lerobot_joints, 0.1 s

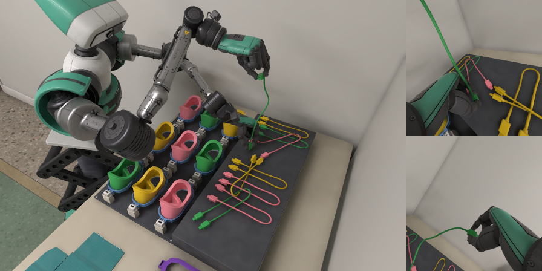R joints 117 46 -68 103 42 -97 63, 612 -224 359, 47 -18 -87, 80 -33 50, 3, tips 16 34 124, 16 60 125, 6 45 63, -10 43 56, -22 42 51. L joints 97 -6 -90 63 42 -76 104, 633 -162 30, 17 -27 -95, -92 -39 -5, 3, tips 15 -33 124, 16 -59 125, 6 -44 71, -10 -40 63, -21 -39 57. Torso joints 177. Base. Camera 437 -883 740, 2 74 -67, 100 -3 0
{"right_j1.pos": 116.6, "right_j2.pos": 46.1, "right_j3.pos": -68.3, "right_j4.pos": 103.4, "right_j5.pos": 41.5, "right_j6.pos": -97.2, "right_j7.pos": 62.9, "right_grip.pos": 4, "right_thumb_x.pos": 15.6, "right_thumb_y.pos": 33.7, "right_thumb_z.pos": 124.2, "right_index_x.pos": 16.2, "right_index_y.pos": 59.7, "right_index_z.pos": 125.3, "right_middle_x.pos": 6.5, "right_middle_y.pos": 44.7, "right_middle_z.pos": 63.0, "right_ring_x.pos": -10.3, "right_ring_y.pos": 42.9, "right_ring_z.pos": 55.6, "right_little_x.pos": -22.3, "right_little_y.pos": 42.0, "right_little_z.pos": 50.8, "left_j1.pos": 96.5, "left_j2.pos": -6.4, "left_j3.pos": -89.8, "left_j4.pos": 63.0, "left_j5.pos": 42.4, "left_j6.pos": -75.8, "left_j7.pos": 104.2, "left_grip.pos": 4, "left_thumb_x.pos": 14.9, "left_thumb_y.pos": -32.8, "left_thumb_z.pos": 124.0, "left_index_x.pos": 15.8, "left_index_y.pos": -58.6, "left_index_z.pos": 125.1, "left_middle_x.pos": 6.2, "left_middle_y.pos": -43.8, "left_middle_z.pos": 71.3, "left_ring_x.pos": -9.7, "left_ring_y.pos": -40.3, "left_ring_z.pos": 63.2, "left_little_x.pos": -20.8, "left_little_y.pos": -39.3, "left_little_z.pos": 56.7, "t1.pos": 177.3, "forward.pos": 0.0, "left.pos": 0.0, "turn_left.pos": 0.0}

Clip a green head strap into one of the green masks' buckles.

{"right_j1.pos": 116.6, "right_j2.pos": 46.1, "right_j3.pos": -68.3, "right_j4.pos": 103.4, "right_j5.pos": 41.5, "right_j6.pos": -97.2, "right_j7.pos": 62.9, "right_grip.pos": 0, "right_thumb_x.pos": 17.2, "right_thumb_y.pos": 46.5, "right_thumb_z.pos": 120.3, "right_index_x.pos": 17.7, "right_index_y.pos": 48.6, "right_index_z.pos": 121.6, "right_middle_x.pos": 6.5, "right_middle_y.pos": 44.7, "right_middle_z.pos": 63.0, "right_ring_x.pos": -10.6, "right_ring_y.pos": 42.3, "right_ring_z.pos": 56.1, "right_little_x.pos": -21.6, "right_little_y.pos": 41.6, "right_little_z.pos": 50.9, "left_j1.pos": 97.8, "left_j2.pos": -5.4, "left_j3.pos": -88.4, "left_j4.pos": 64.0, "left_j5.pos": 43.3, "left_j6.pos": -77.0, "left_j7.pos": 103.0, "left_grip.pos": 0, "left_thumb_x.pos": 16.0, "left_thumb_y.pos": -46.3, "left_thumb_z.pos": 119.7, "left_index_x.pos": 17.5, "left_index_y.pos": -46.7, "left_index_z.pos": 120.7, "left_middle_x.pos": 6.2, "left_middle_y.pos": -43.7, "left_middle_z.pos": 68.8, "left_ring_x.pos": -9.8, "left_ring_y.pos": -40.4, "left_ring_z.pos": 60.7, "left_little_x.pos": -19.9, "left_little_y.pos": -39.3, "left_little_z.pos": 55.1, "t1.pos": 177.3, "forward.pos": 0.1, "left.pos": -0.1, "turn_left.pos": 0.0}
